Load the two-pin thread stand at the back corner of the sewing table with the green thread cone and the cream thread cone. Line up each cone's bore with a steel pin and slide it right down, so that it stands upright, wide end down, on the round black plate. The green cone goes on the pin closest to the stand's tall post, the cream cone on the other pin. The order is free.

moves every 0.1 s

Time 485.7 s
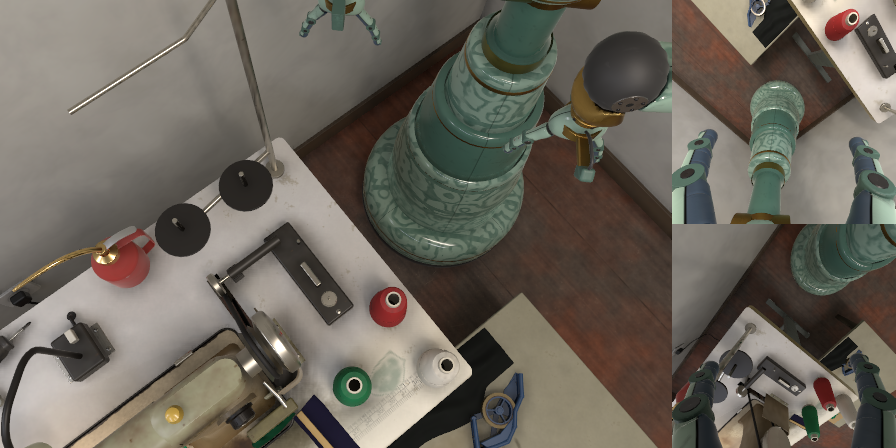C573 R502667366500600500599500490083t500451596i500549597e480587412 L563653319500600500401500510083t500550596i500451597e624623328

R501499501 L501499501
R501501501 L501501501
R501506501e498509500 L502506501e500505500
R501512501e498517501 L502512501e500511499
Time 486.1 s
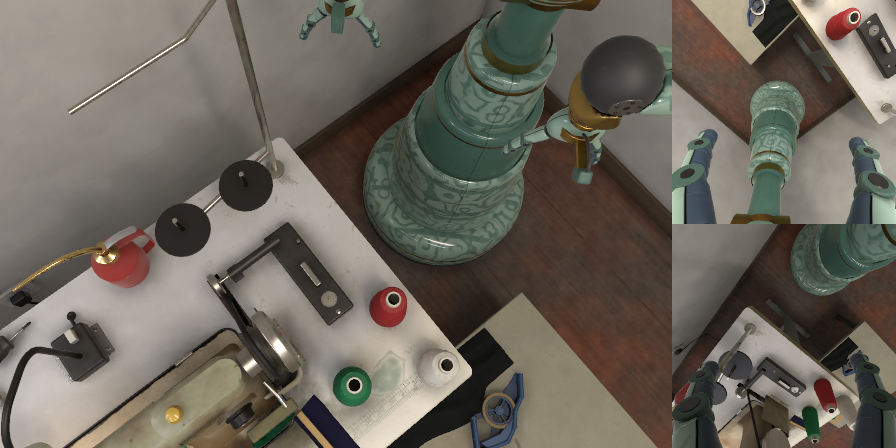C573 R502669366500600500599500490083t500450596i500549597e479588412 L563655319500600501401500510083t500550596i500451597e625624328

R501517501e497525502 L501517501e500516499
R501521501e495529501 L501522501e500519499
R501522500e496528499 L501522501e500520499
R501522500501500500500e498525497 L502521501e500520499
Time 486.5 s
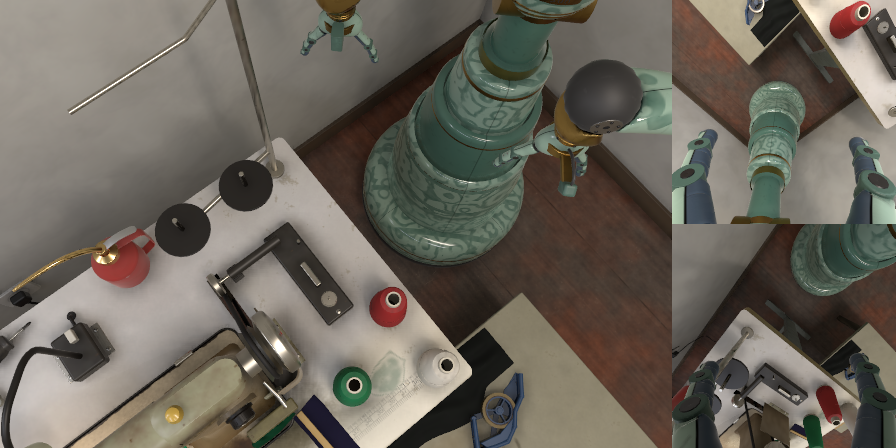C573 R502679366500600501599500490083t500450596i500549597e478599413 L563665319500600501401500510083t500550596i500451597e625632327

R501522501e499524497 L502521501e500521498
R501522501e499523497 L501521501e499521498
R501521501e499522497 L501520501e499521498
R501520501501500500500e499521497 L501518501e499520498
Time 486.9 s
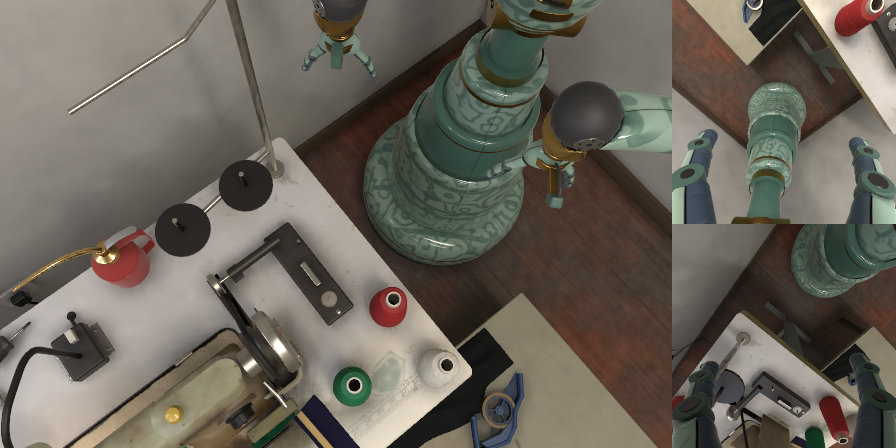C573 R502689366500600502599500490083t500450596i500549597e478609412 L563674319500600501401500510083t500550596i500451597e625641327

R501520500e499522496 L501519501e500520498
R501520500501500500500e499522496 L501520501e500520498
R501521501e499522496 L502519501e500520498
R501520501501500500500e499521497 L502518502e500520498
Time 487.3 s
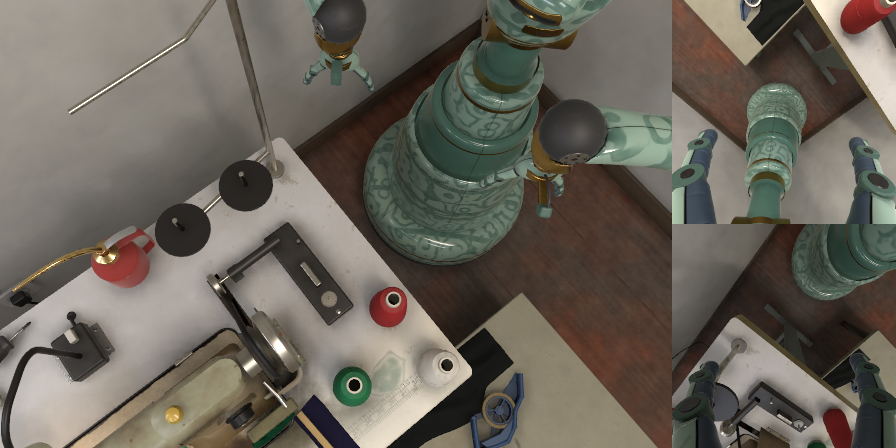C573 R502698365501600503599500490083t500450596i500549597e477618410 L563683319500600501401500510083t500550596i500451597e625650326

R501520501e499522496 L501519502e499520498
R501519500501500500500e499520496 L501518501e499519498
R501520500e499521496 L501519501e500519498
R501521501501500500500e499522496 L501519501e500520498
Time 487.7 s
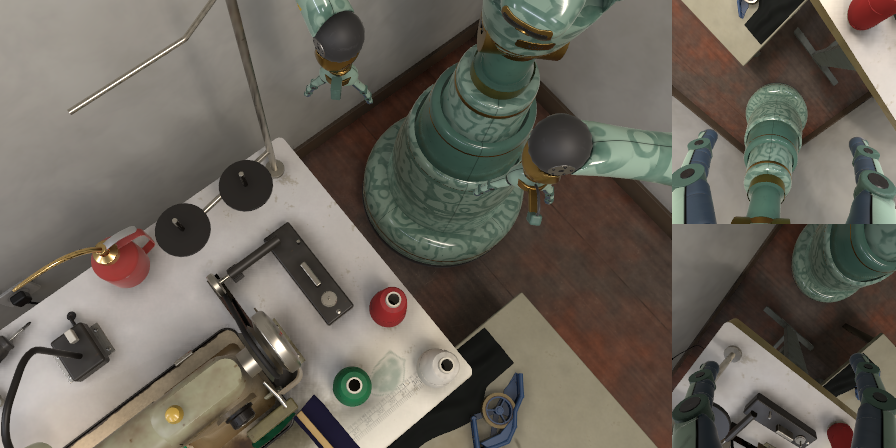C573 R502707365501600505599500490083t500450596i500549597e477627409 L563692319500600501401500510083t500550596i500451597e625659325

R501518501e500519497 L501516501e499518497
R501512501e502514499 L501510501e499514497
R501505501e502507500
hold
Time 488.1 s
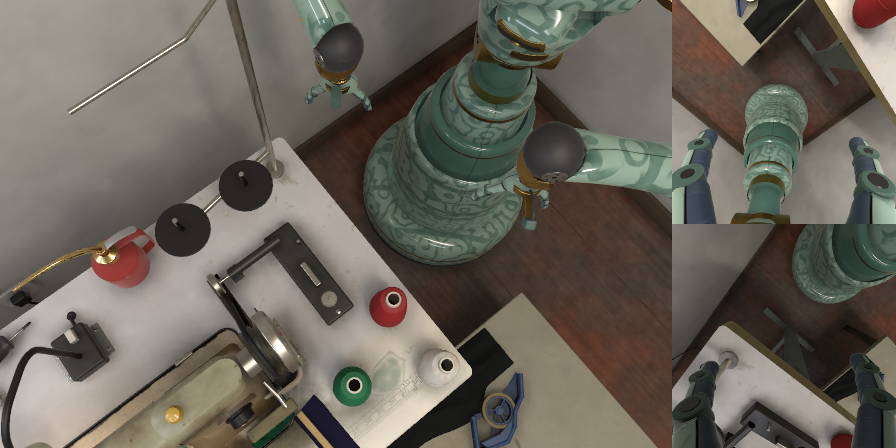C573 R502712365501600505599500490083t500450596i500549597e478632409 L563695319500600500401500510083t500550596i500451597e625665324

hold
hold
hold
R504501494498503498500t500502500i500497500 L505500501
R508502487495507496500t500512500i500488500 L510500502e509495500
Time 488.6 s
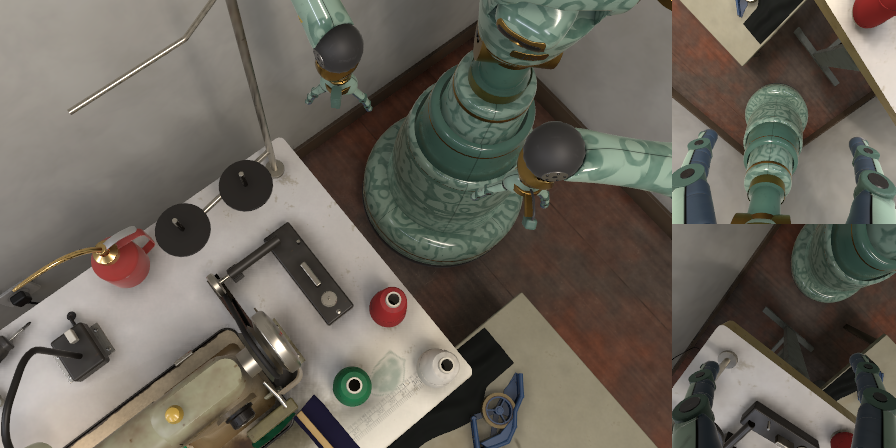C573 R502712364502600504599498488083t500451597i500548597e478633408 L564695319500600500401500510083t500550596i500451597e626664324

R512503478492512494500t500512500 L518500502e518491501
R516504469489517491500t500508500i500496500 L526500502e525494503
R518505464487520489500t500507501i500488501 L534500503
R519506462486521488500t500498500i500497500 L540500503
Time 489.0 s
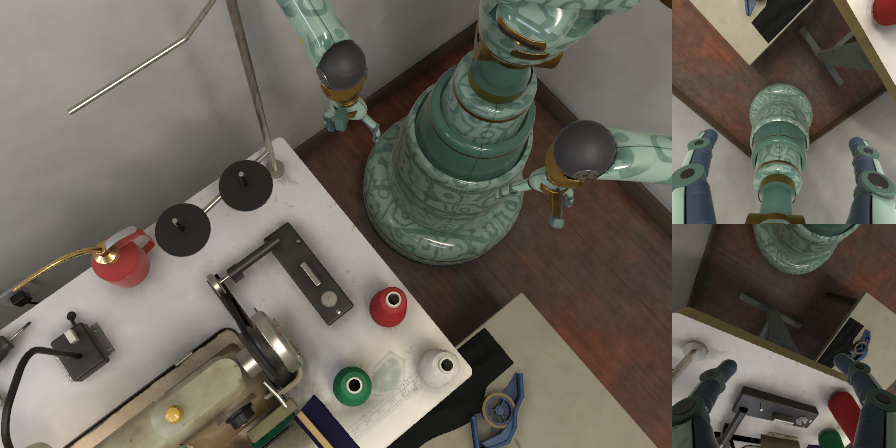C573 R508714351514598487593482467062t500464597i500537598e473644405 L574696320500600500401500510083t500550596i500451597e636662325

R520506462486522488500t500499499i500499499 L543499503
R520506462487523488500t500500499i500502499 L544499504
R519505463488524487500t500512500i500482498 L544500504
R519505465489524487500t500501500i500501500 L542500504
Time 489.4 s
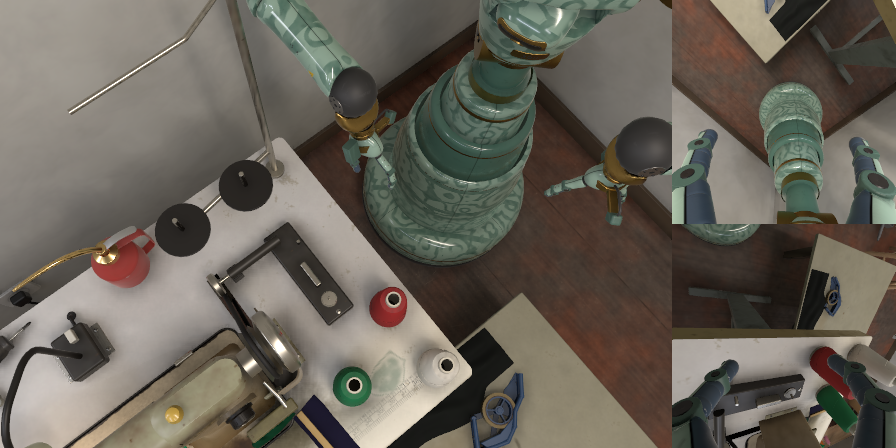C573 R517717334523590462571458444054t500466597i500531597e471667401 L593696321500600500401500510083t500550596i500451597e654663332

R518505466490523487500 L536499503
R518504467490523487500 L529500502
R518504470491524487500 L520500502
R517503472491524487500 L512500502
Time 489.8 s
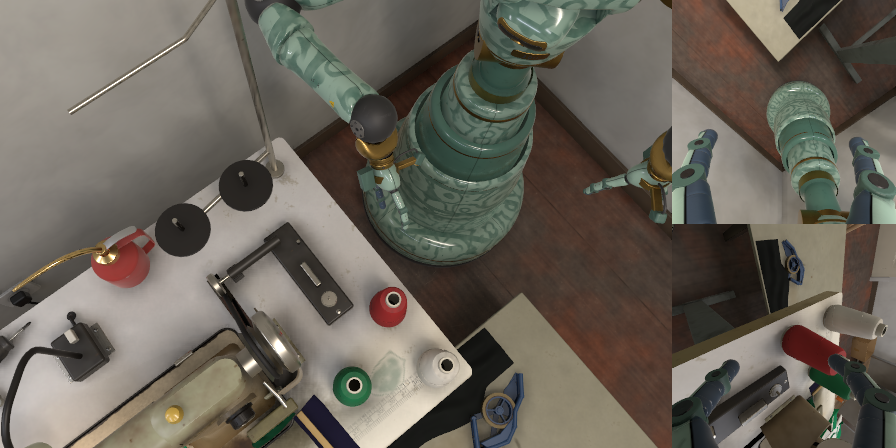C573 R525719319523578442538438432060t500464597i500535597e477689394 L605696322500600500401500510083t500550596i500451597e665663339

R515502475492524487500
R514502477492525487500
R513501480492525487500 L500499501
R512499483493525487500
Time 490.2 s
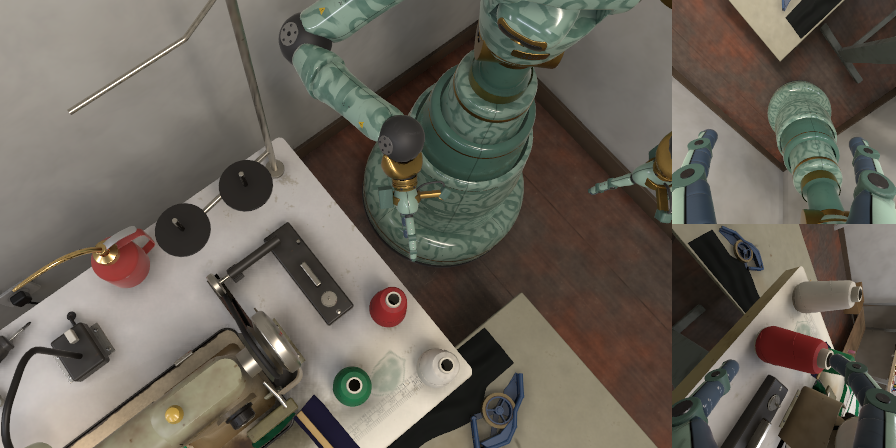C573 R531720308513567426499426433060t500464597i500535597e490706389 L606696322500600500401500510083t500550596i500451597e666663340

R510498486494525487500
R509497487494525486500
R508496488494524486500
R507495489494524486500
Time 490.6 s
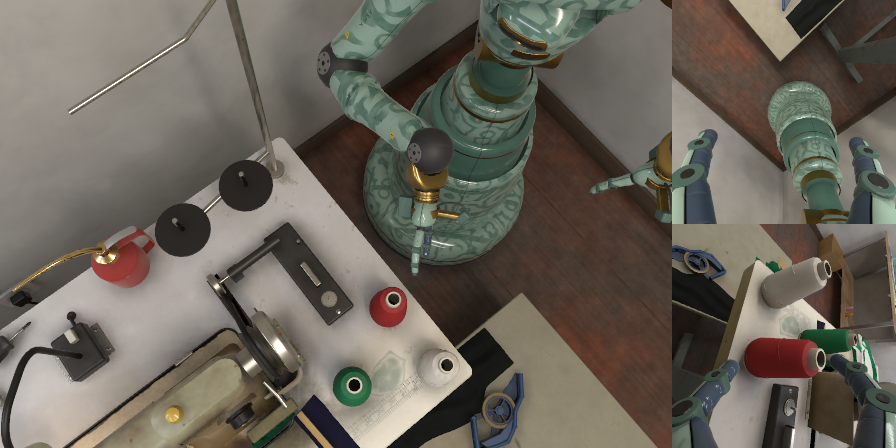C573 R535718301497559419460425447060t500464597i500536597e505717385 L607696322500600500401500510083t500550596i500451597e666663340

R505495489495524486500e534516486
R505495488496524485500e533512484
R506494486496523484500
R506493485497523483500 L500499501
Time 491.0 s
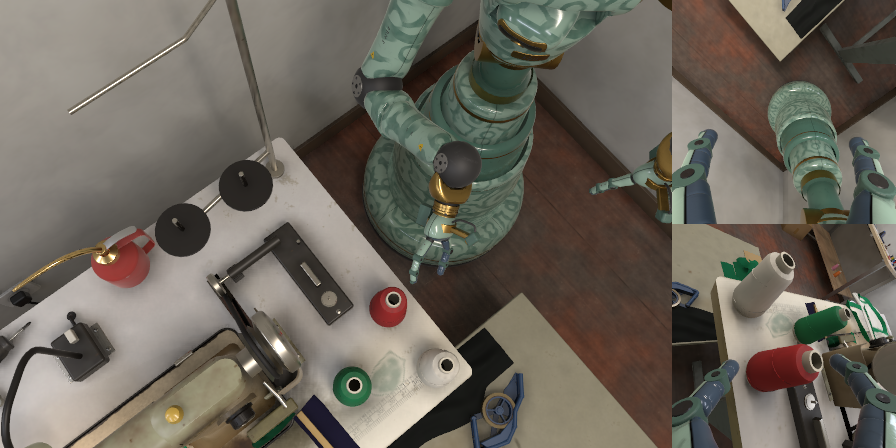C573 R537716295481557420429436472060t500464597i500536597e520723379 L607696322500600500401500510083t500550596i500451597e666663340

R506495483498523483500
R506495481498523483500
R506495479499523483500
R506495478499522482500
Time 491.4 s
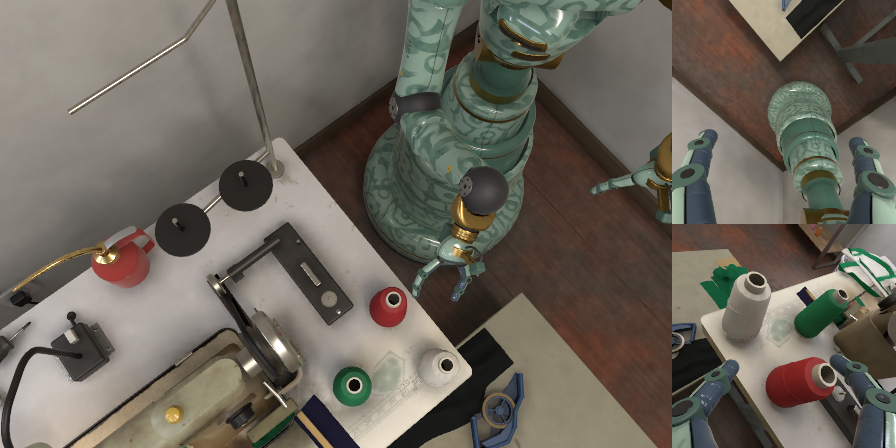C573 R540715287469562428410457502060t500464597i500536597e536721369 L607696322500600500401500510083t500550596i500451597e666663340

R507495477499523482500e526483471
R507496476500523483500
R507496474500523483500
R507496474500523484500e516470470
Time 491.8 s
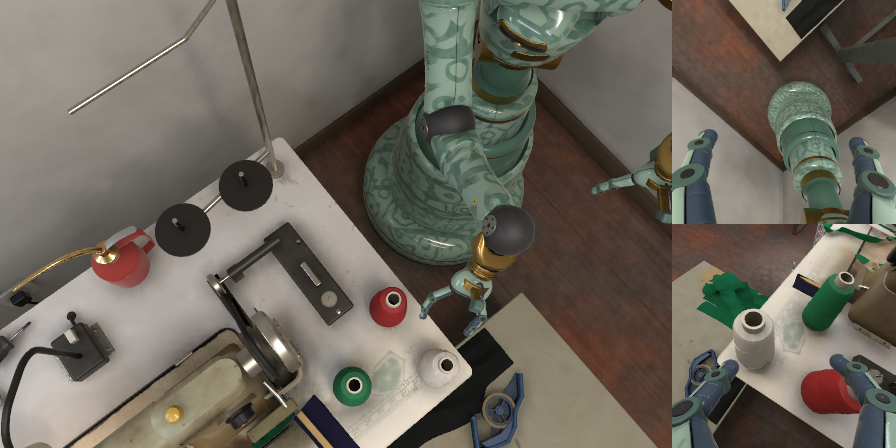C573 R543713276463571439408482534060t500464597i500536597e547712357 L607696322500600500401500510083t500550596i500451597e666663340

R507497476500521485500e507469471
R505498479501519487500e503469474
R503498485501514491500e501474480
R502498491500509494500e499482487
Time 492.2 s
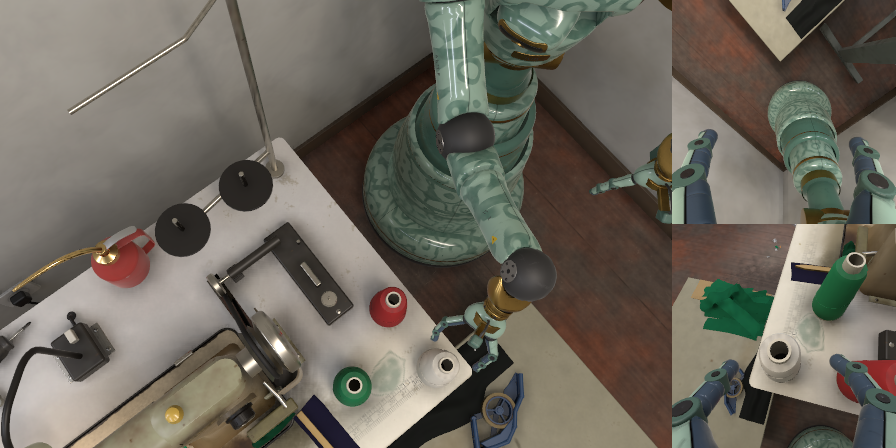C573 R546713267462578451419497558060t500464597i500536597e550700346 L607696322500600500401500510083t500550596i500451597e666663340

R501499496
R500499500500501499500
hold
hold
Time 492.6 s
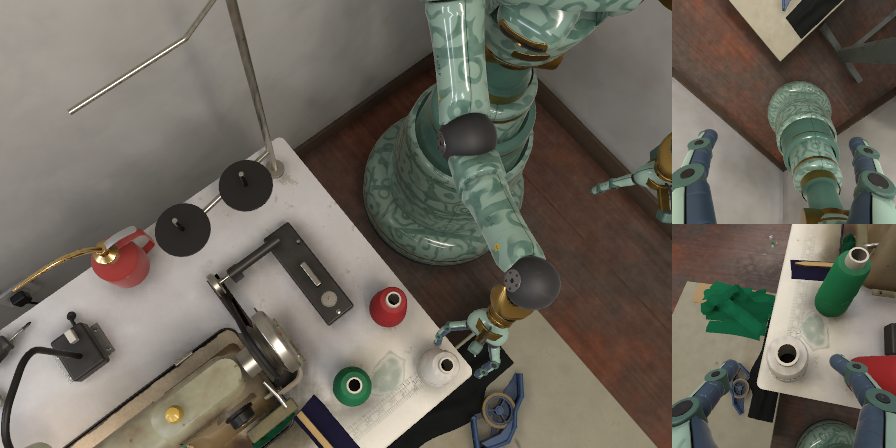C573 R547712265462579452421499561060t500464597i500536597e550698345 L607696322500600500401500510083t500550596i500451597e666663340

hold
hold
R498499502 L499499502
R498499503
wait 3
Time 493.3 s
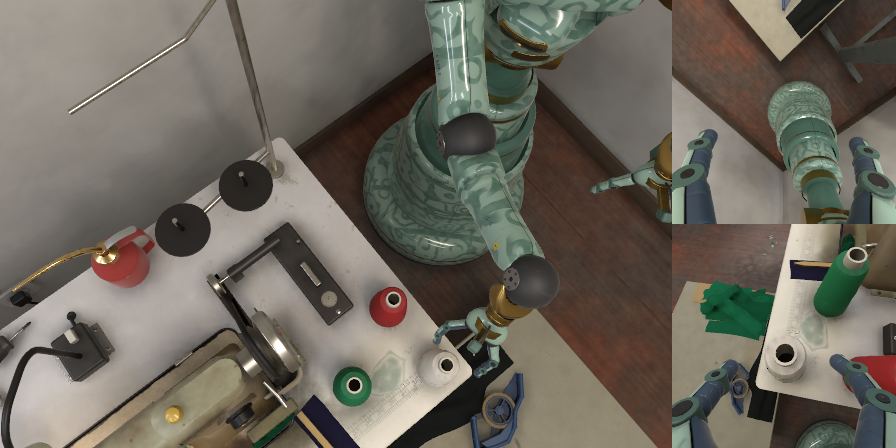C573 R546712266462579452421499561060t500464597i500536597e549699345 L607696322500600500401500510083t500550596i500451597e666663340

R498505500
R497514499
R496523498500501499500
R495529497
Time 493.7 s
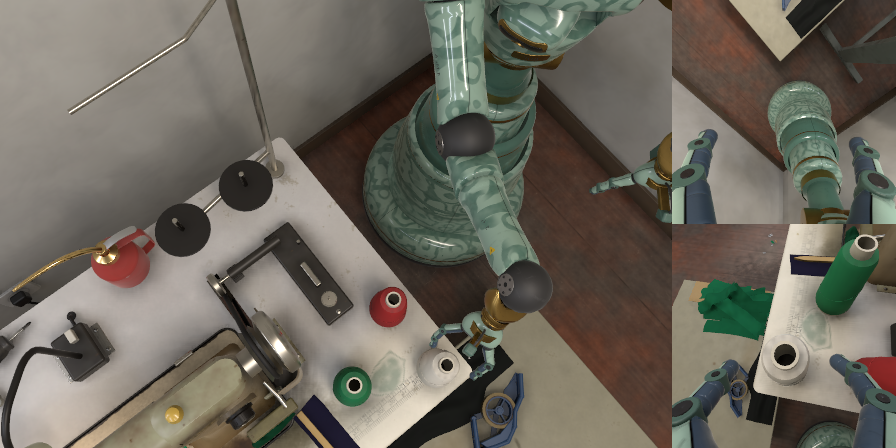C573 R546718265462580453421500562060t500464597i500536597e549699345 L607696322500600500401500510083t500550596i500451597e666663340

R495532497499501500500
R496530497
R497523499
R498515500
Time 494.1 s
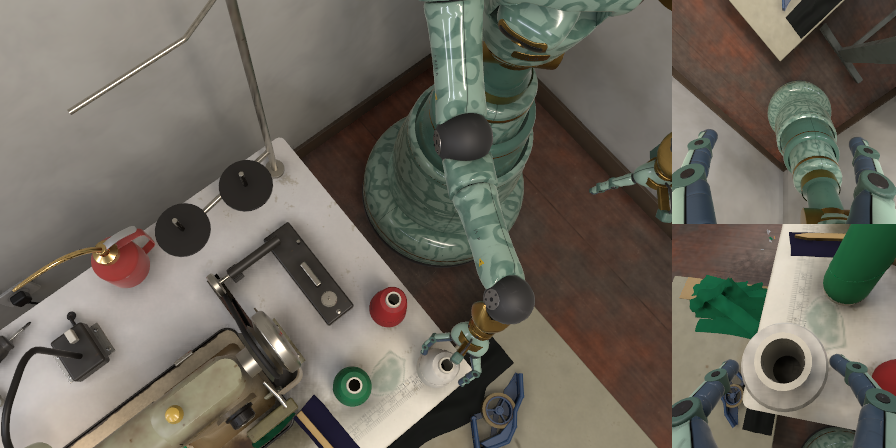C573 R544731263462579452422500562060t500464597i500536597e548700346 L607696322500600500401500510083t500550596i500451597e666663340

R499507501
hold
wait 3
Rt500504500i500496500
hold
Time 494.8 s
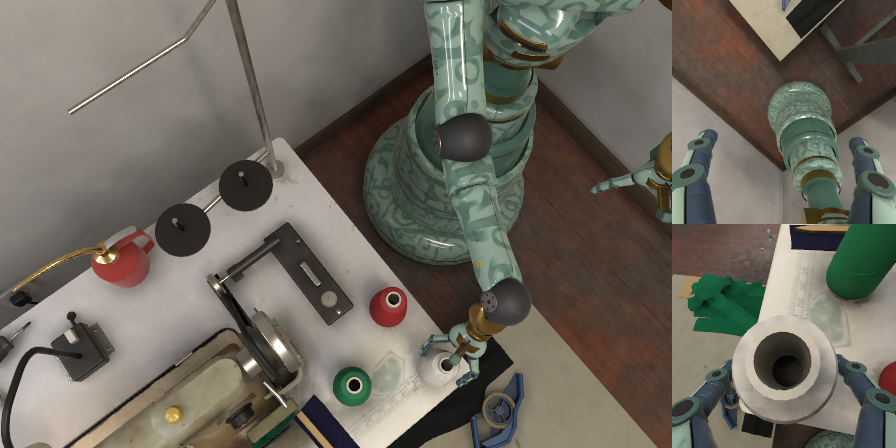C573 R544733263462579452422500562057t500466597i500534597e548700346 L607696322500600500401500510083t500550596i500451597e666663340

Ri500496500
Rt500502500i500496500
Ri500496500
Rt500497500i500496500
R499499502t500506500i500489499
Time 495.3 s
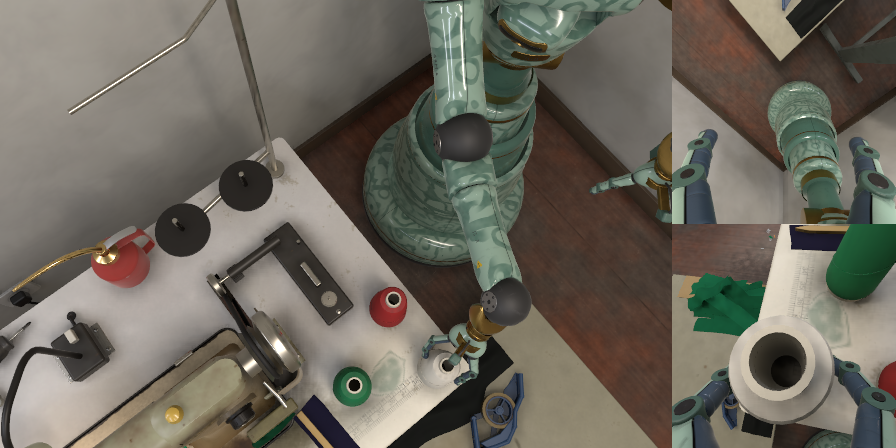C573 R544733263462579452422500562051t500468597i500530597e548700346 L607696322500600500401500510083t500550596i500451597e666663340

Rt500519497i500473493
Rt500530491i500461482
Rt500531489i500460479
R499494502t500533487i500458476
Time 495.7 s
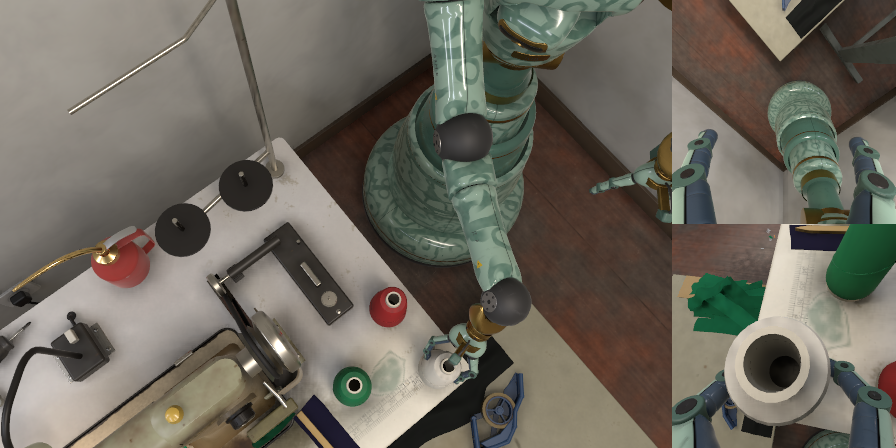C573 R544733263462579452422500562043t500471596i500526596e548700346 L607696322500600500401500510083t500550596i500451597e666663340

R499486502
R499474501t500532488
R498461502500502499500i500457475
R495452504501505498500
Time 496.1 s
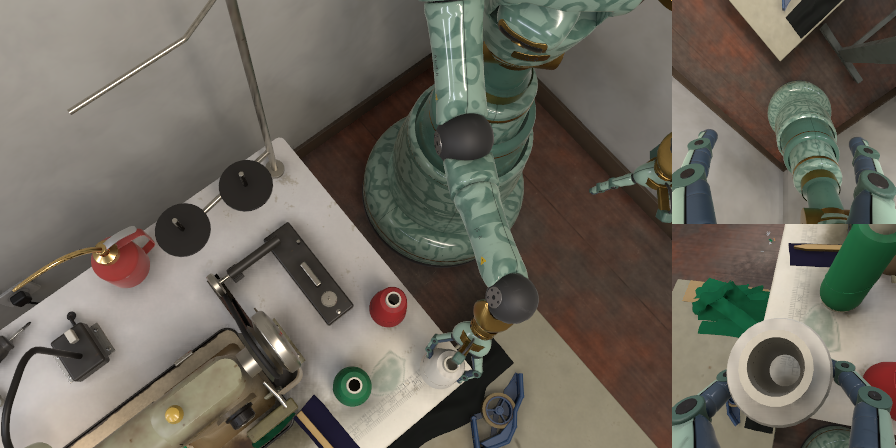C573 R544723263462579453423500563043t500472596i500526596e549699345 L607696322500600500401500510083t500550596i500451597e666663340

R491448506501509498500i500458476
R485448508501512498500
R479451512502513498500e490479488
R470458516502513498500 L498499502
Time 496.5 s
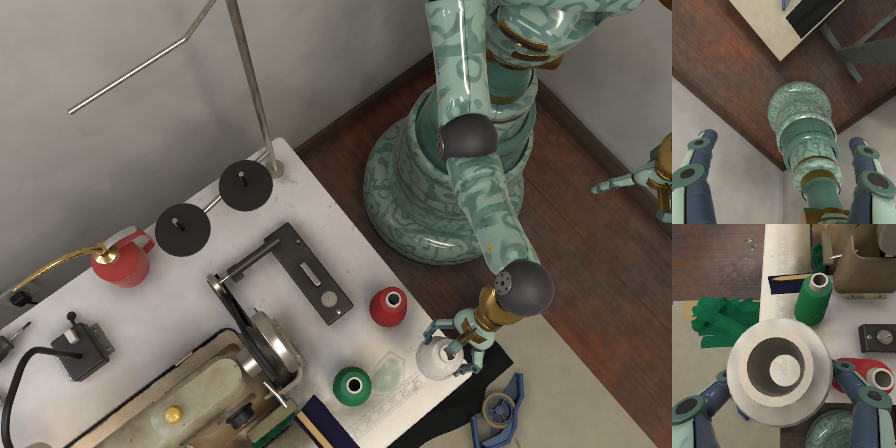C573 R538701266457582461434501575043t500472596i500526596e547691340 L607696322500600500401500510083t500550596i500451597e666663340

R461468520501514498500
R455480523501514498500 L499499501
R453490525501514499500
R452496525501514500500
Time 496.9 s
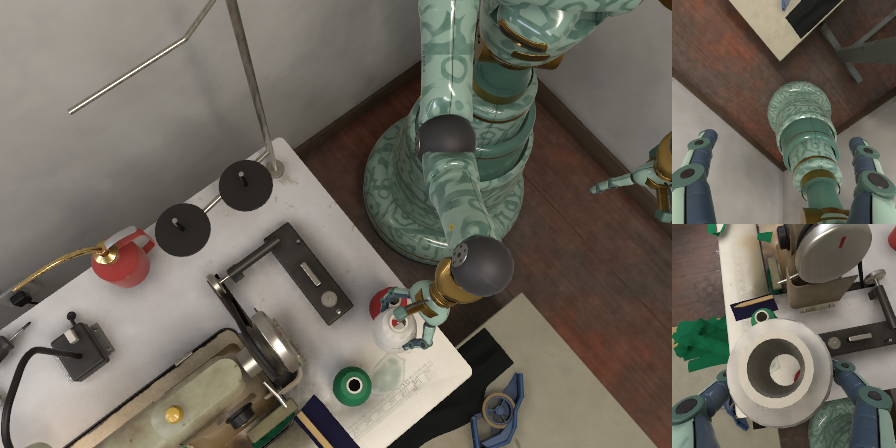C573 R519692275452583472451501587043t500472596i500526596e539691340 L607695322500600500401500510083t500550596i500451597e666663340

R451498525501514500500e484506503
R451498526501514500500e492504502
R452499526501514500500e496501501
R452499525500514501500e496498500
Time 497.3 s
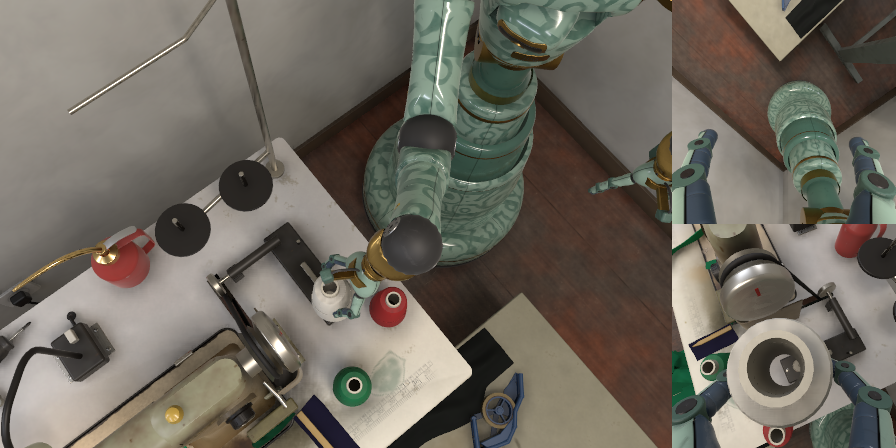C573 R498692285448584484471500596043t500472596i500526596e534693341 L606695322500600500401500510083t500550596i500451597e666663340

R452500525500514501500e495496499
R451500525500514501500e492494497
R452500525500514502500e484494499
R452499525500514503500e476495502
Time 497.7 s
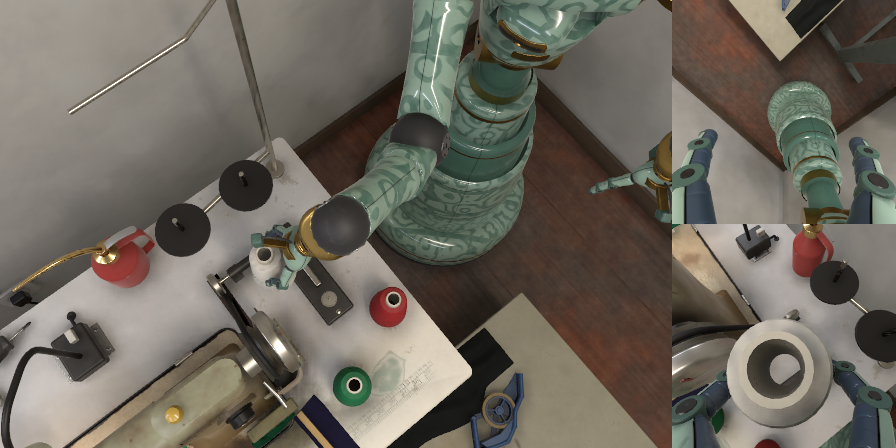C573 R476692296444583496492499600043t500472596i500526596e530692341 L606695322500600500401500510083t500550596i500451597e666663340

R451499526500514503500
R452500526500514502500
R452500525500513503500
R454499524500511503500
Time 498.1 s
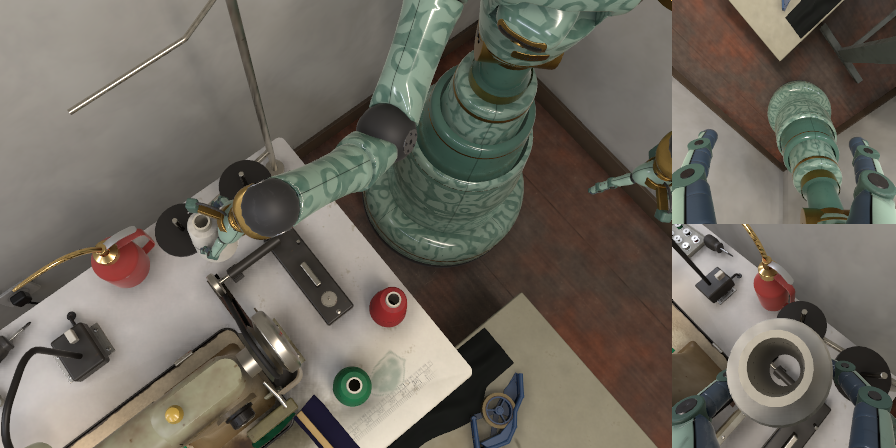C573 R455693306441581508512499599043t500472596i500526596e517690343 L606695322500600500401500510083t500550596i500451597e666663340

R459499522500508502500
R467499518500504501500
R477499513
R488499508500501500500
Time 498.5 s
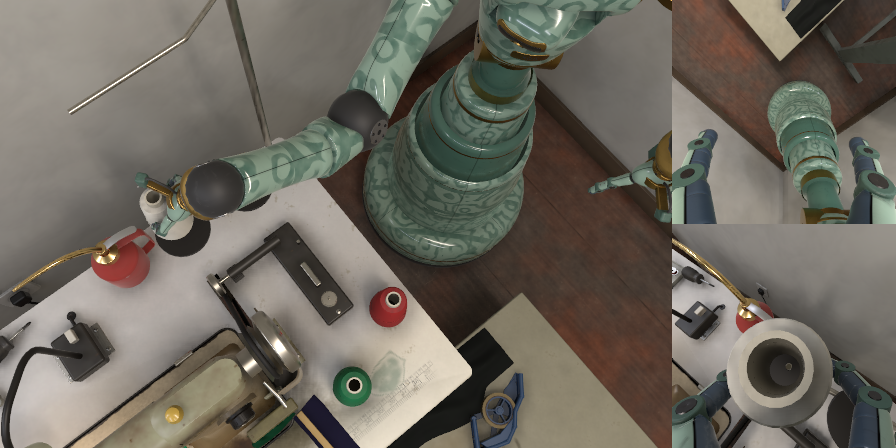C573 R440693314441580513520499598043t500472596i500526596e508686346 L606695322500600500401500510083t500550596i500451597e666663340

R496499504
hold
hold
hold
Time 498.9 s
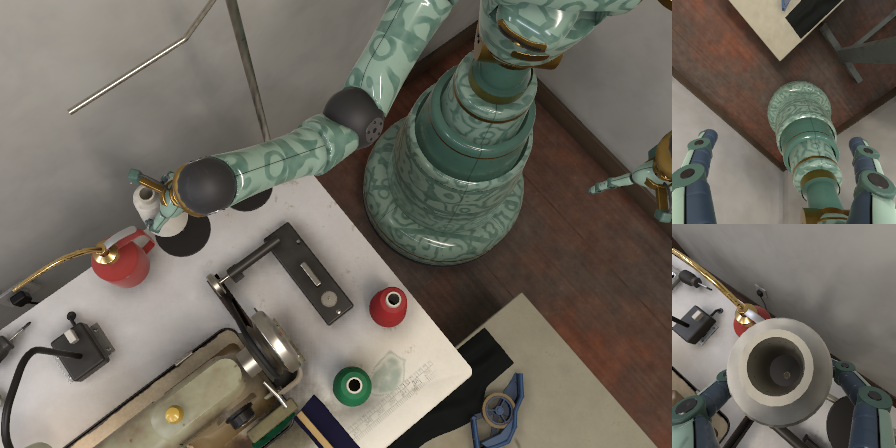C573 R438693314441580513521499598043t500472596i500526596e507686346 L606695322500600500401500510083t500550596i500451597e666663340

hold
R502498501
R503498501
R503498501
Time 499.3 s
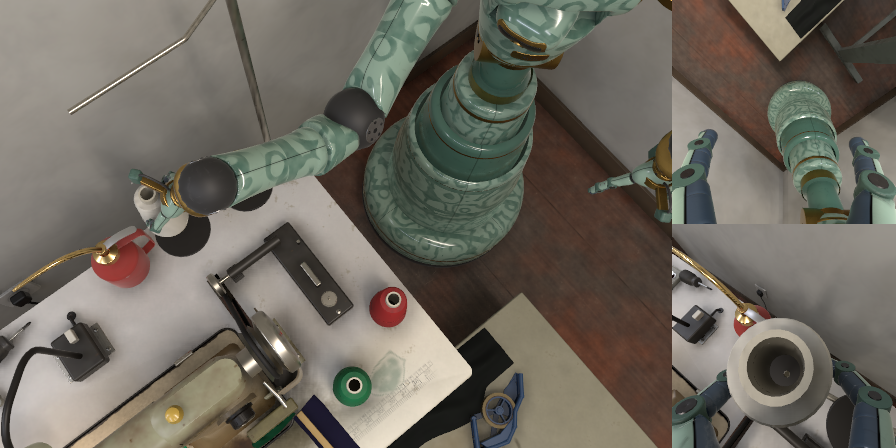C573 R439693314441580513521499598043t500472596i500526596e507686346 L606695322500600500401500510083t500550596i500451597e666663340

hold
hold
R502504502
R502510502
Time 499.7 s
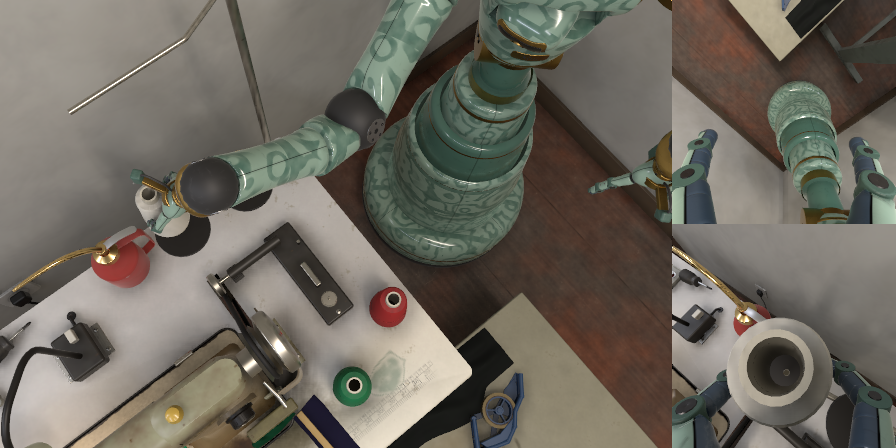C573 R439693314441580513521499598043t500472596i500526596e508687346 L606695322500600500401500510083t500550596i500451597e666663340

R502516502
R502520502
R501521501
R501520501
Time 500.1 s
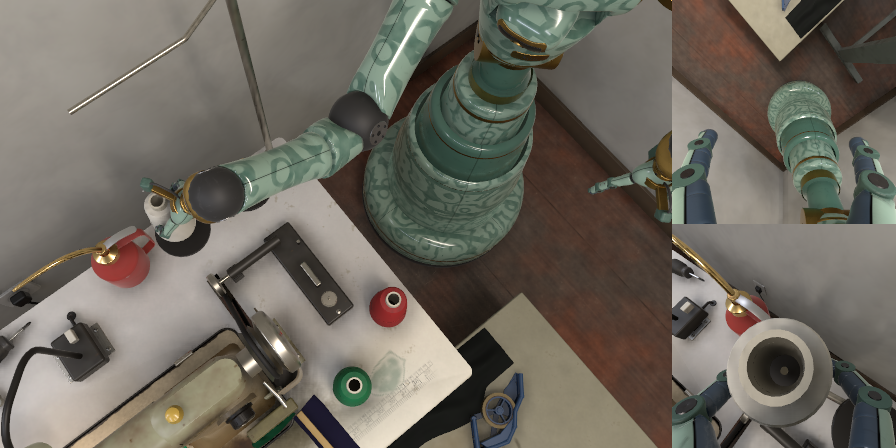C573 R439702315441580513521499598043t500472596i500526596e509691348 L606695322500600500401500510083t500550596i500451597e666663340

R501516501
R501511502
R501507502
R501504501
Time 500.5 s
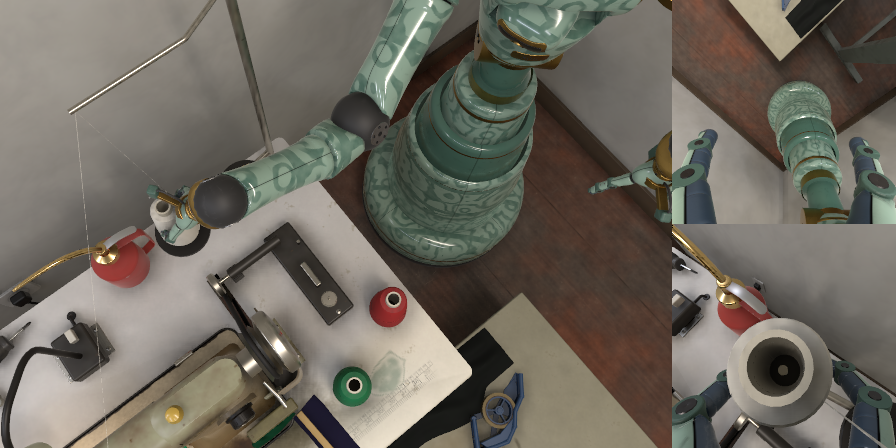C573 R439708315441580513521499598043t500472596i500526596e510694349 L606695322500600500401500510083t500550596i500451597e666663340

hold
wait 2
Rt500525493i500465485
Rt500509499i500487498
Rt500499500i500501500
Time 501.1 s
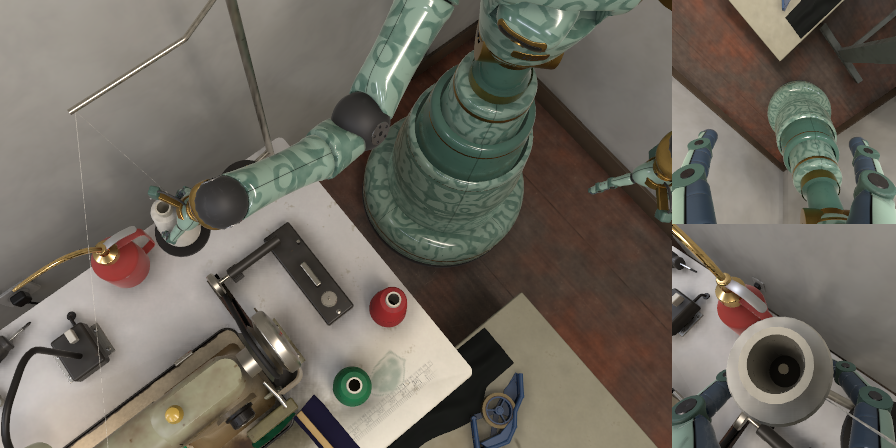C573 R440708315441579513521499598044t500472596i500527597e510694349 L606695322500600500401500510083t500550596i500451597e666663340

Rt500497500i500502500
Rt500495500i500504500
Rt500492500i500508500
Rt500495500
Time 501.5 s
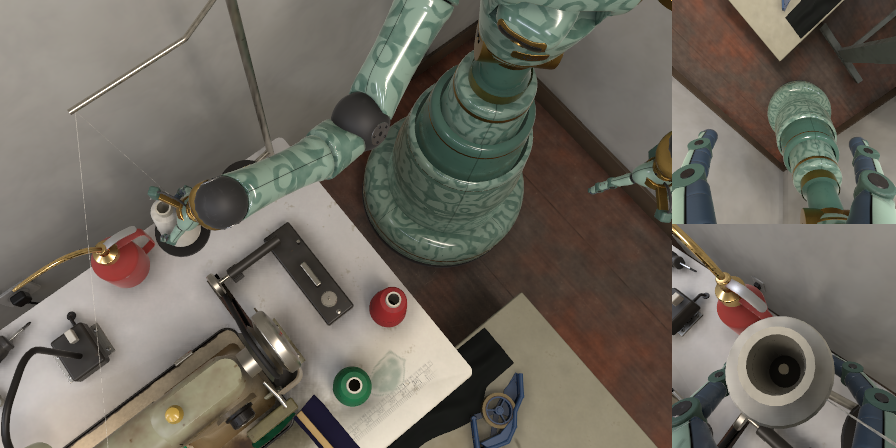C573 R440708315441580513521499598058t500464596i500533597e510694349 L606695322500600500401500510083t500550596i500451597e666663340

Ri500504500
hold
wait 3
R506493500
R512486499
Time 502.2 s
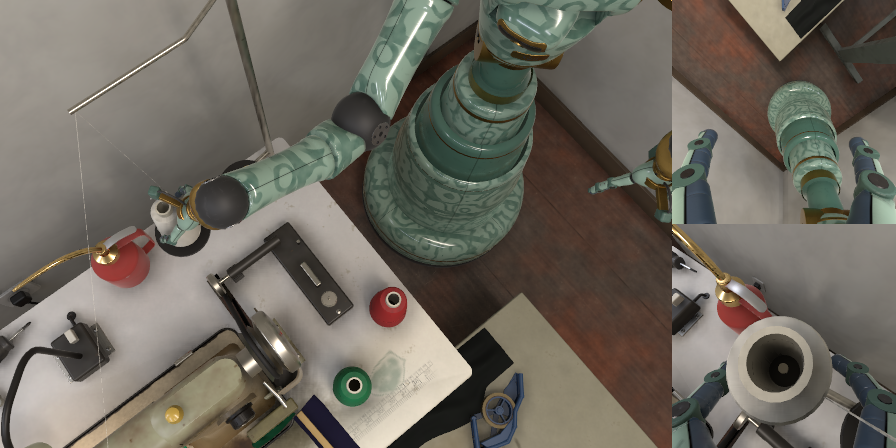C573 R440707314441580513521499598061t500464596i500536597e510694349 L606695322500600500401500510083t500550596i500451597e666663340

R520477497499499500500
R527471495500498500500
R532473491500494499500
R534479489500490497500
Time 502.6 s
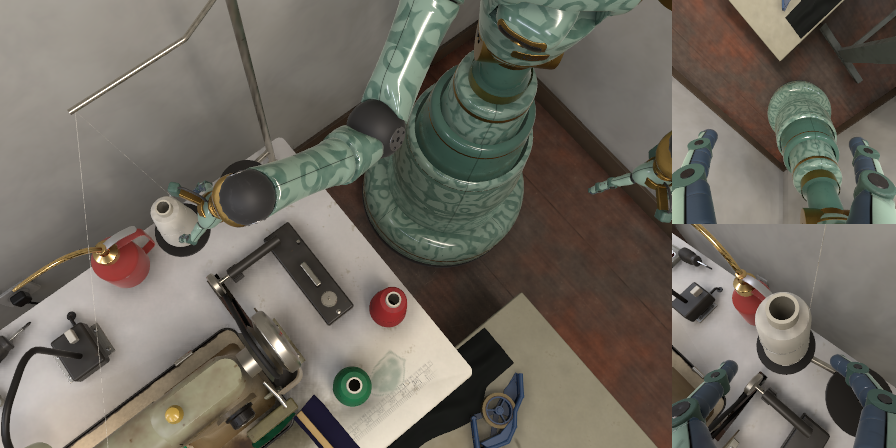C573 R451697312441580510516500599061t500464596i500536597e517693345 L606695322500600500401500510083t500550596i500451597e666663340

R536488486500486496500
R537496484500483497500
R538500483500482497500
R538501482500482497500e520507499
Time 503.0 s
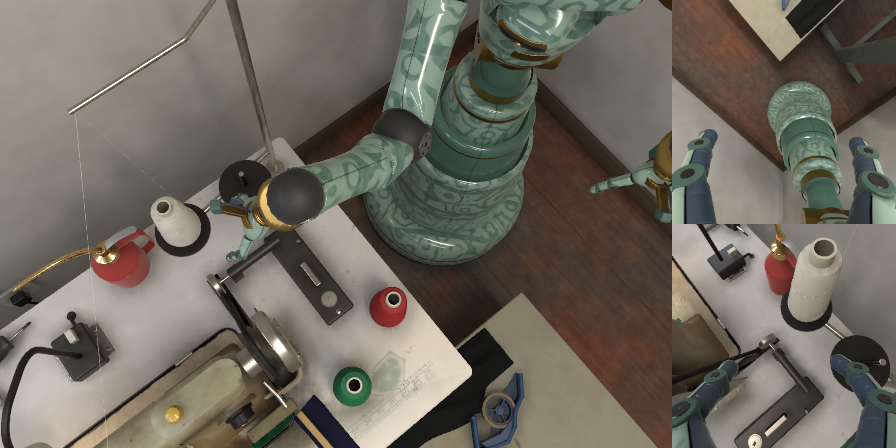C573 R467694304444583496492499600061t500464596i500536597e526695344 L606695322500600500401500510083t500550596i500451597e666663340

R538502482500482498500e519507500
R538502482499482499500
R538503481499482499500
R537503481499482499500
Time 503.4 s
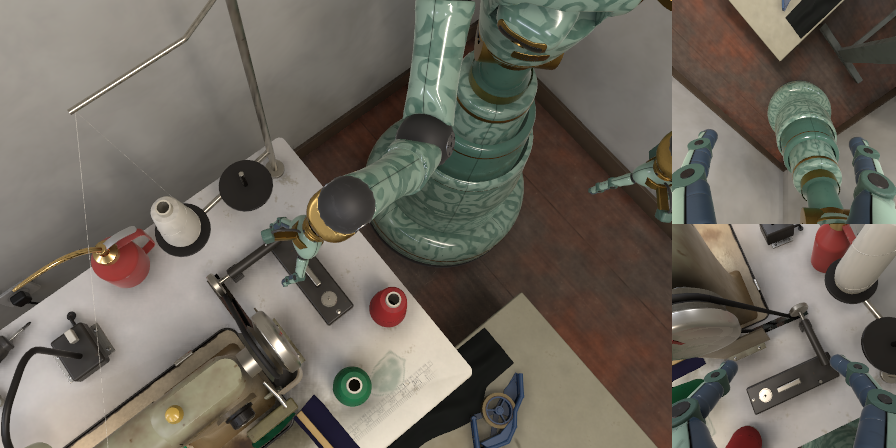C573 R484696296449584481466500594061t500464596i500536597e535698344 L606695322500600500401500510083t500550596i500451597e666663340

R535504480499482500500
R534506478498482501500
R532508475498482501500
R530510473498482501500
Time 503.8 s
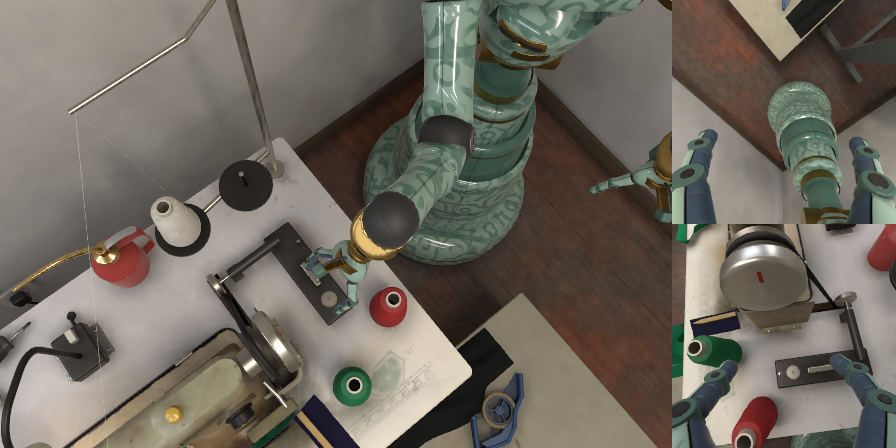C573 R500698285455583466441501581061t500464596i500536597e543700345 L607695322500600500401500510083t500550596i500451597e666663340

R526513472498482502500
R523515471497482503500
R519516470497483503500
R516516470497485503500
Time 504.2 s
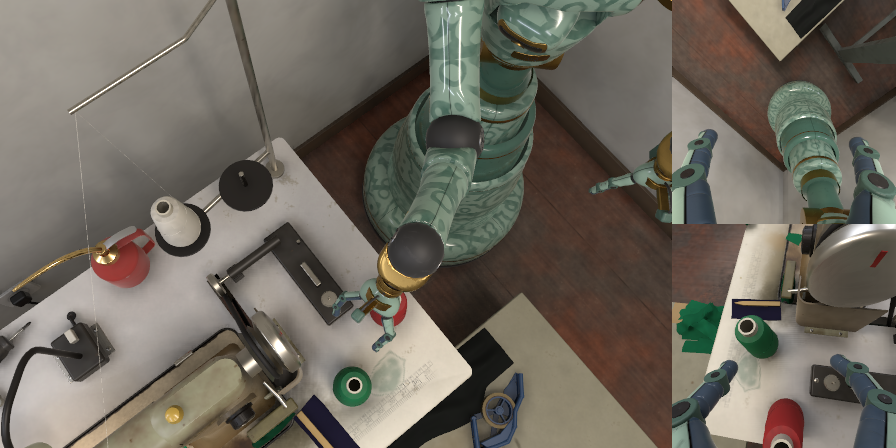C573 R510705272463580453422501563061t500464596i500536597e545700345 L607695322500600500401500510083t500550596i500451597e666663340

R509518471498488503500
R503520473498492502500
R498517479499496501500
R495511488
